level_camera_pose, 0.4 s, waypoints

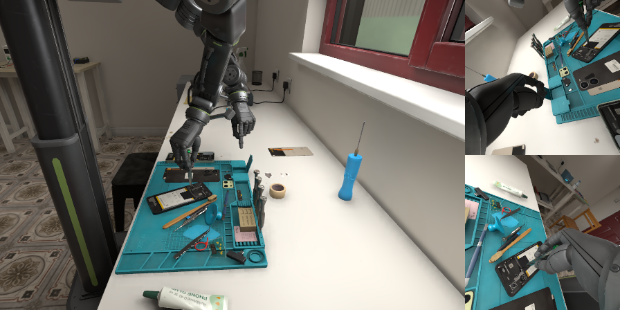R -105 337 597, 1 100 -1, -58 0 -81, 1, tips 11 32 104, 20 47 106, 5 45 105, -8 34 52, -18 34 47. L 26 338 781, -6 100 -1, -38 -1 92, 0, tips 28 -65 79, 24 -89 104, 5 -33 54, -8 -32 49, -18 -31 46. Base. Camera 1180, 1 45 89, 100 -2 0
R474584399501600499442500419001t500500500i500500500m500500500r500500500l500500500 L506585445494600499462499592000t500500500i500500500m500500500r500500500l500500500 B500500500

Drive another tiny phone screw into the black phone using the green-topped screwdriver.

R474583399501600499442500419000t501504499i499497499m500499499 L506584445494600499462499592000i500497498
